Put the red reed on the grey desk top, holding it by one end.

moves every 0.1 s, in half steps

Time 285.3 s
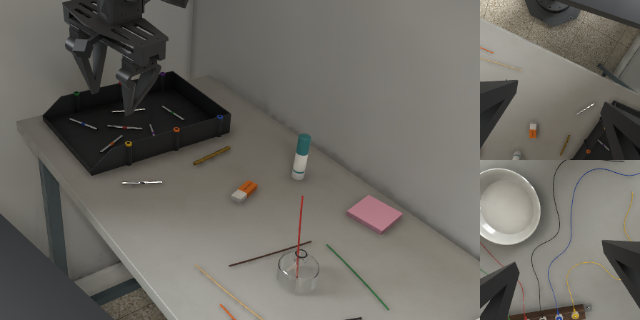C534 R624621289496600500426498567066 L470597418499600500426499567066

R503488501500500496500 L498482501499500494500
L507486501503502489500
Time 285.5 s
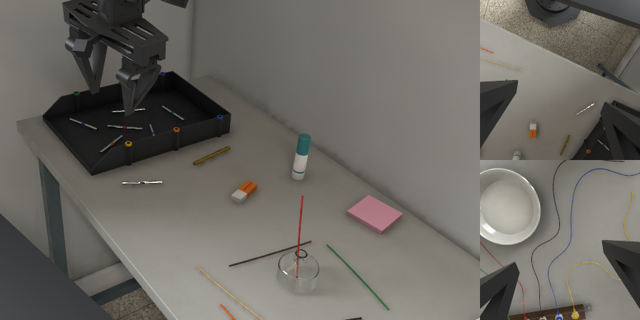C534 R624621289496600500426498567066 L470597418499600500426499567066

L518494499511504478500
L538508498523506462500
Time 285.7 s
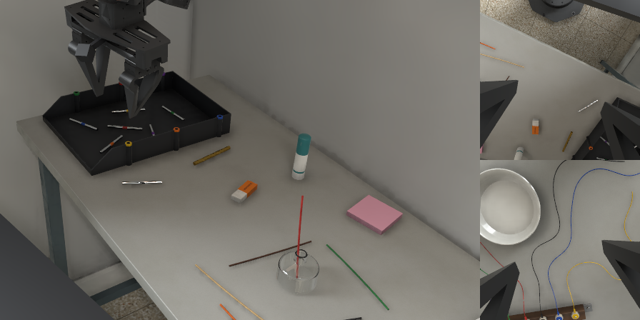C534 R624621289496600500426498567066 L472599418502600504426499568066

L555520492532510446500
L571520488537512434500
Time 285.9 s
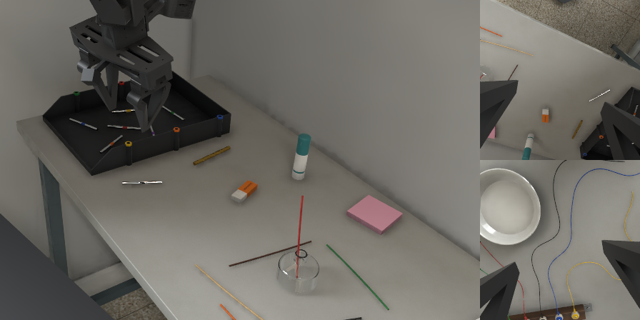C534 R624621289496600500426498567066 L477603417514598513428501569066

L582518487540514428500
L589518488542514427500
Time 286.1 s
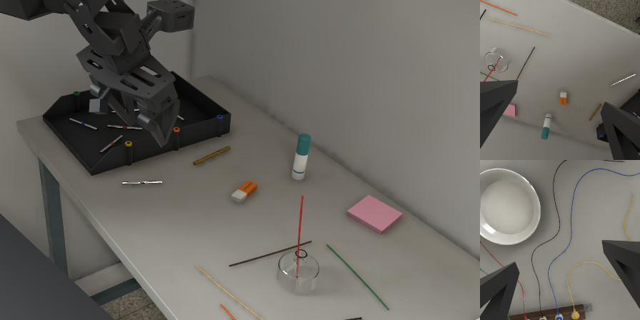C534 R624621289496600500426498567066 L483608417531592523430506572066

L593518487542516427500
L598524487541516429500
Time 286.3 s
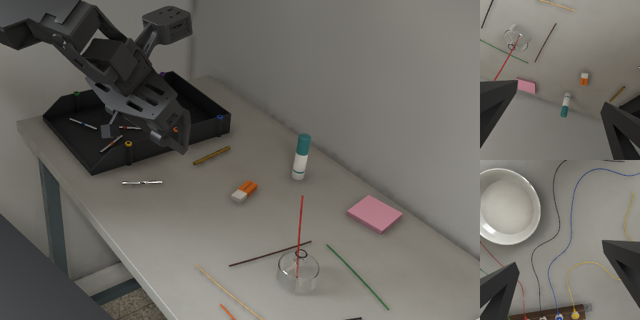C534 R624621289496600500426498567066 L491609416549581532434511574066

L602538483544516435500
L606552481544516439500
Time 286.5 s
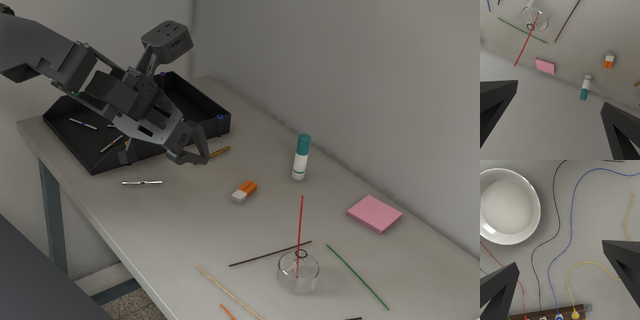C534 R624621289496600500426498567066 L499613416563568539438514577066

L608556480545518441500
L611558482543518442500
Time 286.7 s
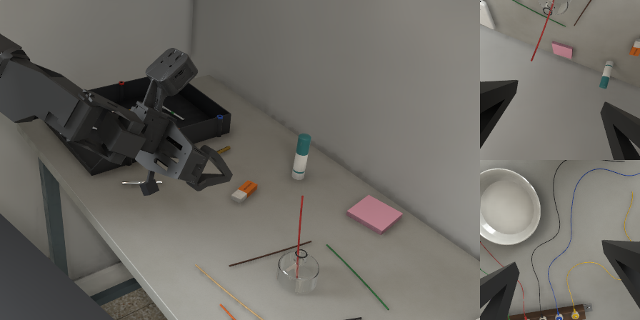C534 R624621289496600500426498567066 L507618414574552543442514580066

L615558485543518442500
L614552487541516446500
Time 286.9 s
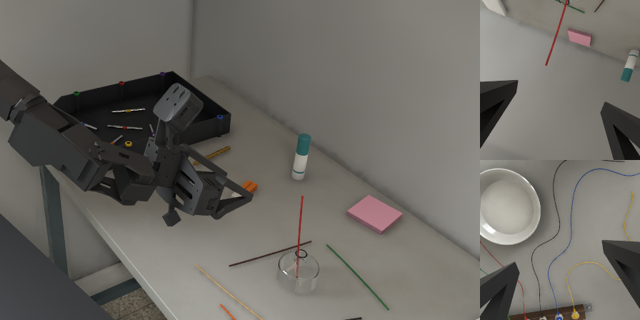C534 R624621289496600500426498567066 L513623414580540545446513583066

L610538492537514450500
L596524504528510460500
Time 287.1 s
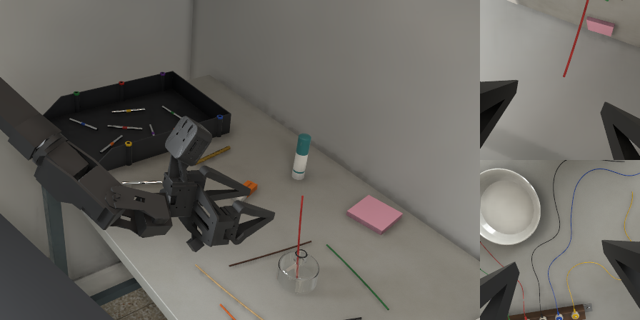C534 R624621289496600500426498567066 L521628413586525545452512587066

L580510513520506471500
L558496514512502480500
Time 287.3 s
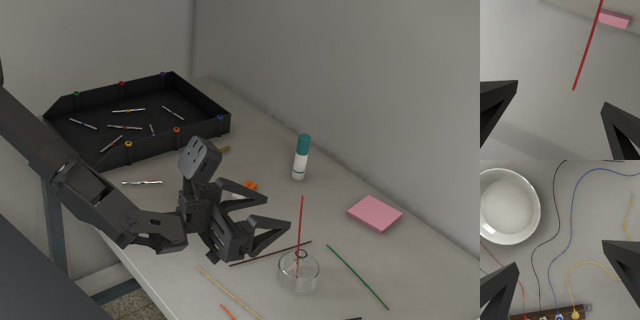C534 R624621289496600499426498567066 L529632413589514544455509589066

L537484509
hold
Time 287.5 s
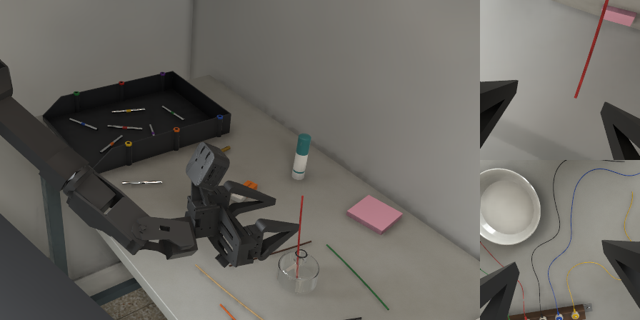C534 R624621289496600499426498567066 L531632414589512544455509589066

L511474503
L508474502501500493492
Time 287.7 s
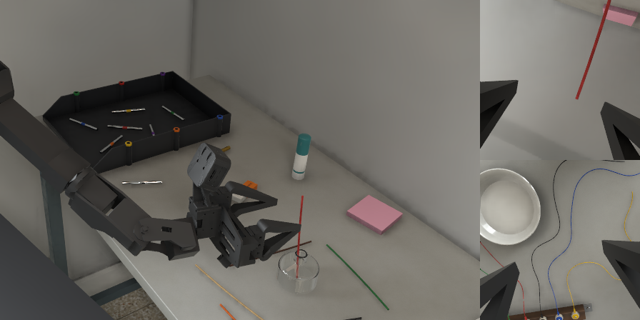C534 R624621289496600499426498567066 L531632414589511544455509589066

L517478514502500495500
L532482533504498498482
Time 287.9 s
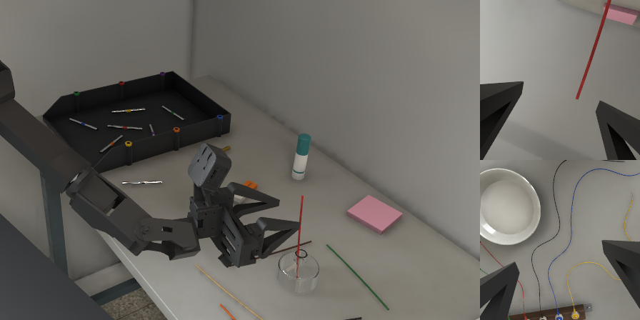C534 R624621289496600499426498567066 L532632415589511544455509589047

L541486546503498501500
L546490550503498501490
